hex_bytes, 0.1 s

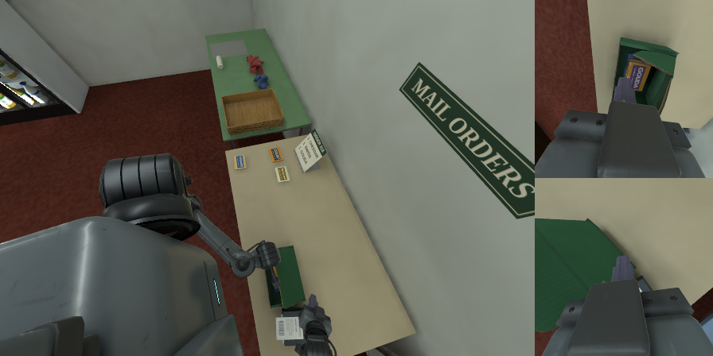R 174 828 -96, 17 82 54, 91 8 -41, 0. L 0 834 47, 0 100 0, 99 0 17, 0. Base. Head 70 62. Camera 1063, 0 89 47, 100 0 0

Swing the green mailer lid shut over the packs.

8C47AC9018D57A56FCFFF800800800800800800FFF800800800800800
